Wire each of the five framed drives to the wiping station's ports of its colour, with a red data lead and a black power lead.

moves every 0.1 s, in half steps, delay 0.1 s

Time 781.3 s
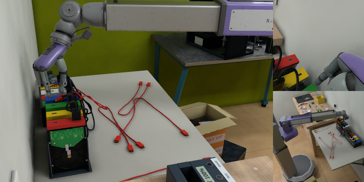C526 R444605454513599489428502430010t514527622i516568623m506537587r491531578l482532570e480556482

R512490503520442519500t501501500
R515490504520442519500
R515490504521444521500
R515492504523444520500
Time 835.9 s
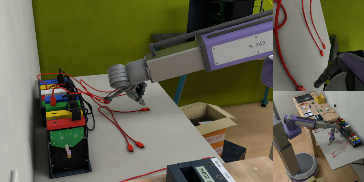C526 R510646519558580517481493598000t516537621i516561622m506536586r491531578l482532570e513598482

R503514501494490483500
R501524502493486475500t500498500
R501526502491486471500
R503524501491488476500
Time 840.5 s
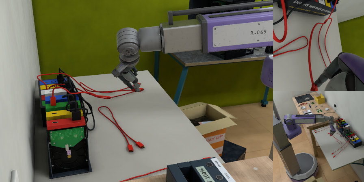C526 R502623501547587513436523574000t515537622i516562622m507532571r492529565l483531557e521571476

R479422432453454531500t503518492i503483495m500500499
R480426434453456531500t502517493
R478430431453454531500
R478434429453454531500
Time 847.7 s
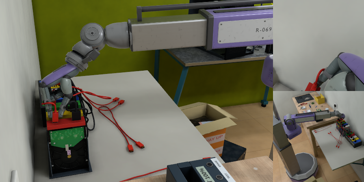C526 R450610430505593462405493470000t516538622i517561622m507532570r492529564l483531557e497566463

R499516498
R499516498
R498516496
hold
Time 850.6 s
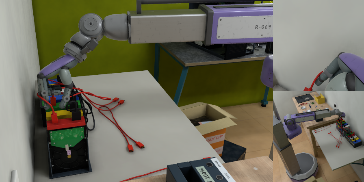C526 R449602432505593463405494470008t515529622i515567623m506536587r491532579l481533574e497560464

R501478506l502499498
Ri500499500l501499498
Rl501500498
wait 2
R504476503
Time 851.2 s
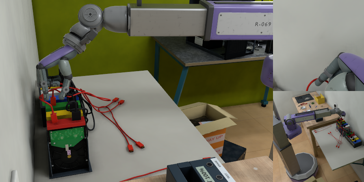C526 R449598433505593463405493470008t515529622i515566623m506537587r491531578l481532571e497555465

R508454503
R516438506l501500500
R523440507
R518458505
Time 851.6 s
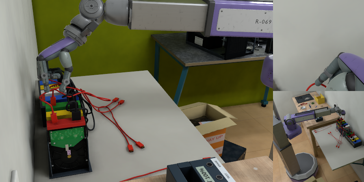C526 R450591433505593463405493470008t515529622i515566623m506537587r491531578l481532571e498549466

hold
hold
hold
R517484517502502499500t500503499i500497500m500500499
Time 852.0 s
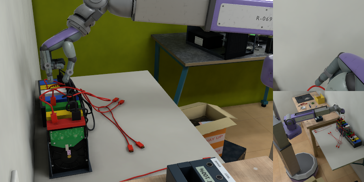C526 R452586434505593463405493470008t515529622i515566623m506537587r491531578l481532571e500545466

R535472532508504498500t501509498i501492499m500499498r500500498l501500498
R553476557519510498500t500503499i500497499m500500499r501500500l501500500
R561494573527516496500t500499500i500501500r500500501
R561512586535520495500m500500501r500500501
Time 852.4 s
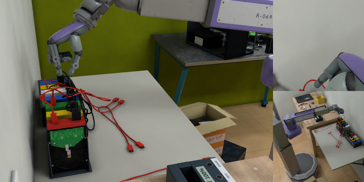C526 R458583439505595468404496472000t515534621i516561622m506536586r491531577l481532570e506541468

R556524591537520494500t500498501
R552532593539520493500i500501500
R548538592539520495500
R543544592541520494500
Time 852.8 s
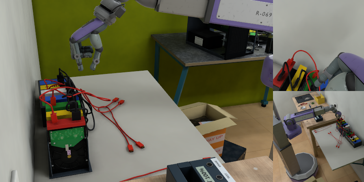C526 R469587457506599489401504486004t515531622i516564622m506536587r491531578l481532571e518540471

R541548591539520495500
R536552591539520493500
R534554592539520493500
R532558591539520493500
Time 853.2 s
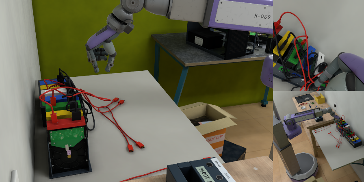C526 R477595474509599511400509499004t515531622i516564622m506536587r491531578l481532571e525546473

R529560590538520496500
R525564590538520496500
R521568587537520494500
R518572586535518495500
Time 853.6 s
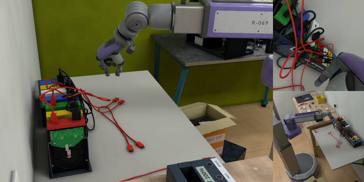C526 R484608495517592535402511518004t515531622i516564622m506536587r491531578l481532571e528557476

R516574585535518495500
R511578585535518495500
R507582581533518495500
R501586577531516494500
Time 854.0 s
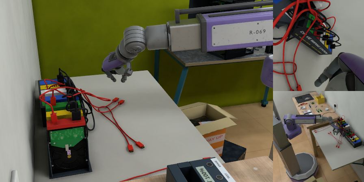C526 R487621512526581553406510532004t515531622i516564622m506536587r491531578l481532571e526572479

R498588572527514496500
R493582556519510498500
R491574542511504499500
R490560527
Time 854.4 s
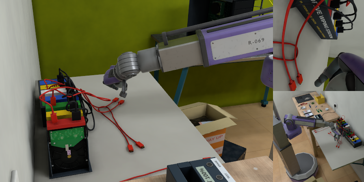C526 R488637526534570563410506543004t515531622i516564622m506536587r491531578l481532571e521591484

R494546516502500499500
R498528505
hold
hold
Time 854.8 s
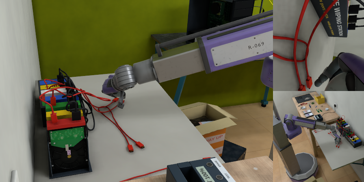C526 R486647530535568564410505543004t515531622i516564622m506536587r491531578l481532571e518600486

hold
R504512509500506500500
R507526519500510500500
R506530517
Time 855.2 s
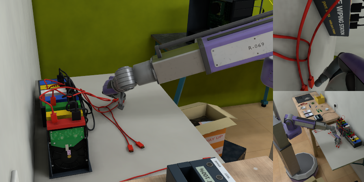C526 R487649531536568563411505545004t515531622i516564622m506536587r491531578l481532571e518601487

R503522507
R503514501
R502510499
R500508500
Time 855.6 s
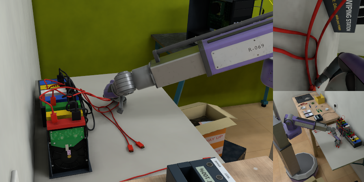C526 R487653532537568563412505547004t515531622i516564622m506536587r491531578l481532571e517605488

R500506500
hold
R502504499500500500500i500501500
hold
Ri500501500
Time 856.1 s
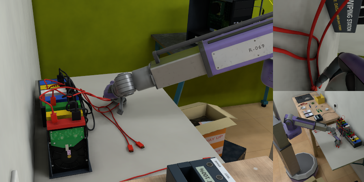C526 R487654532537568563412505547004t515531622i516564622m506536587r491531578l481532571e517606488

Ri500501500
Rt500504500i500497500
Rt500505500i501495499
Rt500505500
Rt501505500
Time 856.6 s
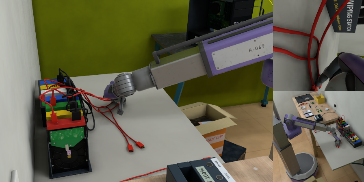C526 R487654532537568563412504547001t515534622i515564622m506536587r491531578l481532571e517606488

Rt500505500i500499500
Rt501503498i500501500
Rt502508496i501494499m500499497r500499497l501500498
Rt502513494i502488497m500498496r500499496l502499496
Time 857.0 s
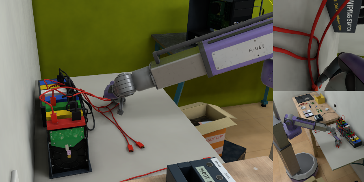C526 R487654532537568563412504547000t514537622i515564622m506536587r491531578l481532571e517606488

Ri502486497m500498496r500499496
Rm500498496r500499496l502500496
R500500500m500498496r500499496l502499496
R502494499t501513496i502486497m500498496r500499496l501499496
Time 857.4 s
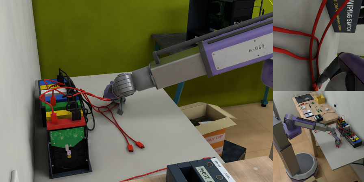C526 R487654532537568563412504547000t515539621i516563622m506534582r492530574l483531566e517606488

R502486499m500499496r500499496l501499496
R502476499t502513496i502489497m500499496r500499496l501500496
R500466500t502509497i501495499m500499496r500499496
R500456500t501507497i500496499m500499496r500499496
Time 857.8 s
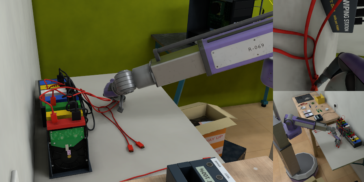C526 R487651532537568563412505547000t515538622i516563622m506533578r492529569l484530560e518604488

R500460500t501506498r500500497l500501499
R503476501i501494499m500500497l500501500
Ri501493499
hold
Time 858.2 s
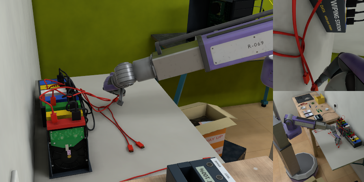C526 R487645532537568563412505547000t515538622i516564622m507532574r492528567l483531558e518598488

hold
hold
R503468492492496502500t501508498r500501498l500500502
R507436481482492504500t501508497l500500501
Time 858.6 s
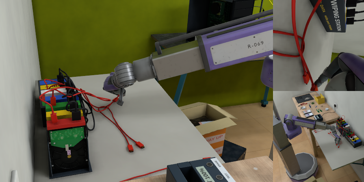C526 R487645532537568563412505547000t515537622i516563622m507532573r492528567l483531559e518598488

R510406473468486506500i501493499m500500499
R511396471460480508500t501509496i501492498m500500498r499500497l501500500
R504386467451476510500t501511496i501490498l501500499
R498384463447474509500t502512495i502488497m500500498
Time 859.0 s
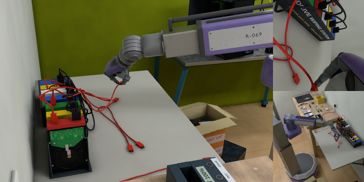C526 R488630527530580552408510538000t515537622i516563622m507532573r492529566l483531559e525580491

R489386459441472510500t502514495i502486497l501500499
R481392456439472511500t502515494i502484496r500500498
R471396452437470512500t503517493i503483495m500500499
R460402448437470512500
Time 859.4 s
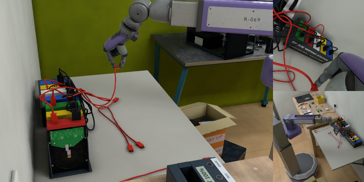C526 R486609518516596522402513516000t514537622i516562622m507532571r492529564l483531557e530556501

R450412442438470514500
R440422438440472513500
R431438433441472510500
R423452430443474509500
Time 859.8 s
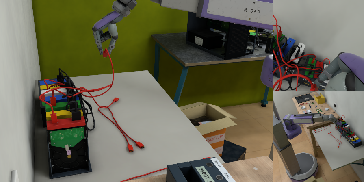C526 R477591506507599485401506492000t514538622i517562622m507533570r492529564l483531557e525543512

R415470427447476509500
R411486427455480508500
R406508432468486506500
R404526437478492504500
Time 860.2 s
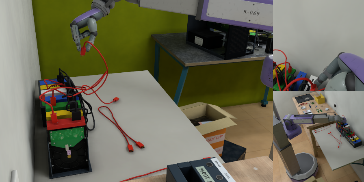C526 R461584491507589454403494475000t514538622i517562622m507533570r492529564l483531557e508545517

R406550445
R414566454
R434574467t505518493
R457574478500500500500
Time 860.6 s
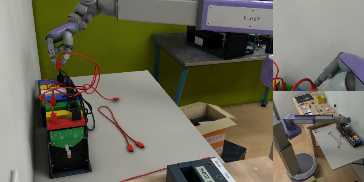C526 R441594479507584446404490472000t514538622i517562622m507533570r492529564l483531557e489555512

R480566490
R492552497
R500528500t503514494i500486496
R502512499t502509497i499491498
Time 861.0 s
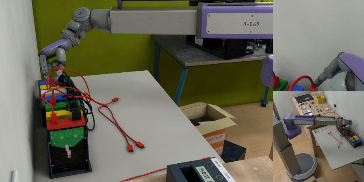C526 R436606477507584446405490472000t515538622i517563622m507533570r492529564l483531557e483566510

Rt503507498i500493499
Rt502507498
Rm500500501l501500501
Ri501494499
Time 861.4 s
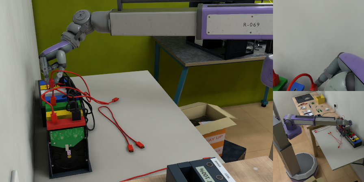C526 R436607477507584446404490472000t517537622i516563622m507533570r492529564l483531557e483567510

hold
R503496501
hold
Rt500509497
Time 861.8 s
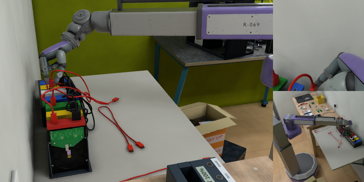C526 R436607477507584446404490472000t517537623i516563622m507532571r492529564l483531557e483567510

R502498499
hold
hold
hold
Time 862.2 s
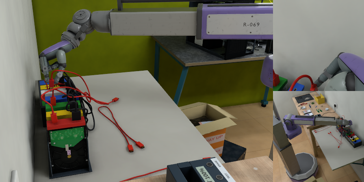C526 R437606477507584446404490472000t515537622i516563622m507532571r492529564l483531557e483567510

R502504499495496503500
R501510502490492502500
R501510502
R501508502
R503506501
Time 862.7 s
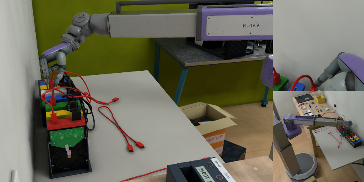C526 R436608477508581443406488469000t515537622i516563622m507532571r492529564l483531557e482570512

R503506501503500501500
R502504504512500503500
R500504504524502509500t501509496i501493498
R501502502531504510500t501511496i501491498
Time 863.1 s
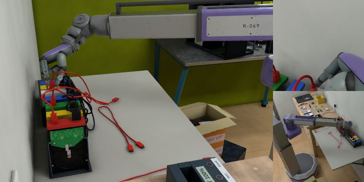C526 R437609478508583445406488469000t516537622i516563622m507532571r492529564l483531557e482570512

R503500496531504510500t501512495i502488497m500500499
R504498494521502508500t501513495i502485496
R502500495t501514494i502483495
Rt501516493i502482495l501500500
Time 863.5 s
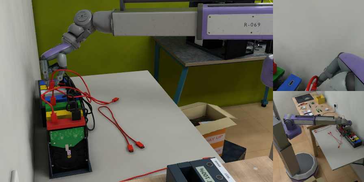C526 R436609478501592461406488469000t516539622i516563622m507533571r492529564l483531557e485566506

R502502499
hold
R502502499
hold
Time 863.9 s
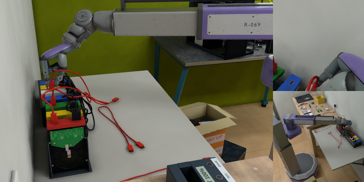C526 R436609478501592461406488468000t516539622i516563622m507533570r492529564l483531557e486566505

R502502499501502497500t501517493i503481494
R499502498502504495500i503480494
R499502498502504490500
R499502498504504489500i503481495
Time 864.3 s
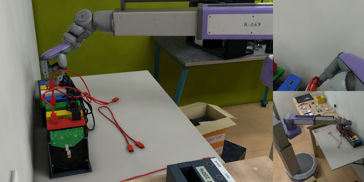C526 R436609478502592462405489470000t515539622i516563622m507533570r492529564l483531557e485566505

R499502498503502492500
hold
R502504499501500497500
R502504499
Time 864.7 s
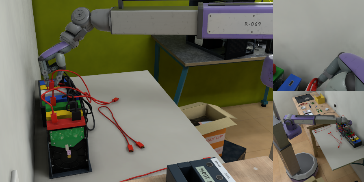C526 R436609478506593463404494471000t515538622i516562622m507533570r492529564l483531557e483564504

Rt502519492
hold
hold
hold
R499502498500502500500
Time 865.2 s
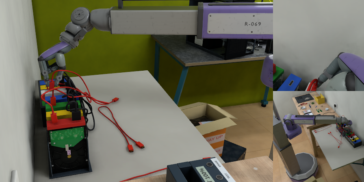C526 R436609478506593463404495471000t515537622i516561622m507533570r492529564l483531557e483564504

hold
R499504498500504500500
R499504498
hold
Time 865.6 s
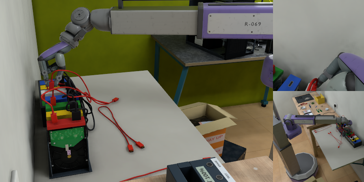C526 R436609478506593463404495472000t515537622i516561622m507533570r492529564l483531557e483564504

hold
Rt504530484i505473489m500500501l501500501
Rt506538477i507464483
Rt506539476i507463482m501500500
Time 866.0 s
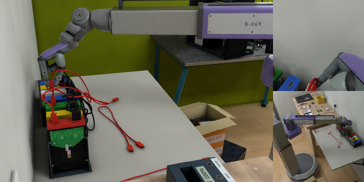C526 R436609478505593463404495473000t515537622i516561622m507533570r492529564l483531557e484564503

Rt506540476i508461480m500500499
R500506500
R499506498
hold
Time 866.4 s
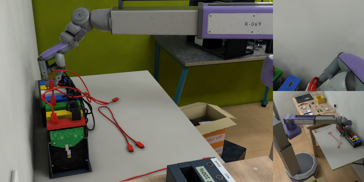C526 R436609478505593463404495473000t515538622i516561622m507533570r492529564l483531557e484565503

R501508497
hold
hold
hold
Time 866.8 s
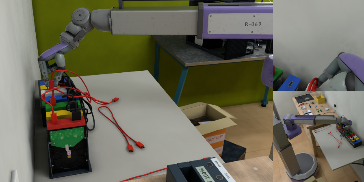C526 R436610478505593463404494473000t515538622i516561622m507533570r492529564l483531557e484565503

R499510498
R501512497
R499514498
R496514497
R495516498
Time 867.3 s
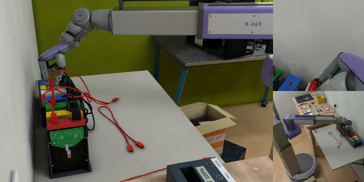C526 R436610478505593462404494473000t515538622i516561622m507533570r492529564l483531557e484565503

hold
R500518496
R505520496
hold
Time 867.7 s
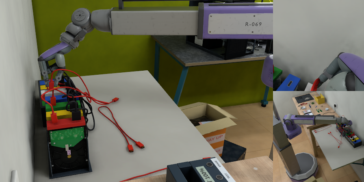C526 R436610478505593462404494473000t515538622i516561622m507533570r492529564l483531557e483565504

R500520496
R497522495t507541474
R496522495
hold
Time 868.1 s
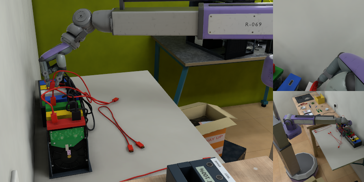C526 R436610478504593462404494473000t515537622i516560622m507533570r492529564l483531557e484566504

hold
hold
R497518495
R500512496
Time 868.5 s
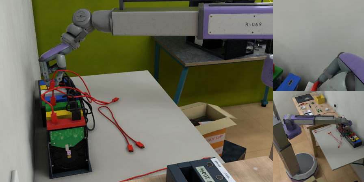C526 R436610478504593462404494473000t515537622i516560622m507533570r492529564l483531557e484566504

R500508496
R501506497
R501506497
hold
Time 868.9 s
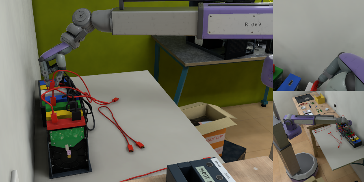C526 R436610478505593462404494473000t514538622i516561622m507533570r492529564l483531557e484565504

R501506497
hold
hold
R499506498502498495500t506536479i506467485
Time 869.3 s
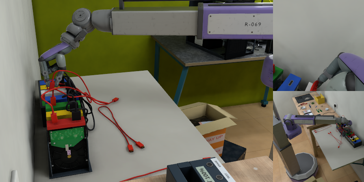C526 R436610478505593463404494473000t514538622i516561622m507533570r492529564l483531557e484565504

R499504498505500491500t505533483i505471488
R499504498505502487500t505530485i504474490
R501504497504504485500t505528486i504476491
R499506498504504485500t504527487i503477492
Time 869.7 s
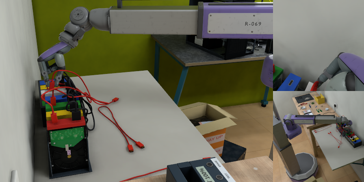C526 R436610478509593464404499474000t514537622i517561622m507533570r492529564l483531557e482564503

R499506498504502485500t504525489i503478493
R501506497503500488500t504524490i501479493
R500506496503500492500
Ri499481493
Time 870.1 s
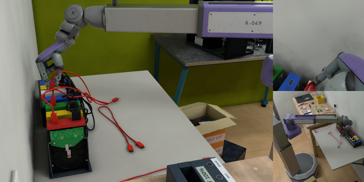C526 R436610478517592465403508476000t516537623i521560622m507533570r492529564l483531557e478562502

Rt504525489i500482494
Ri500482494
Rt504524489
Ri500482494
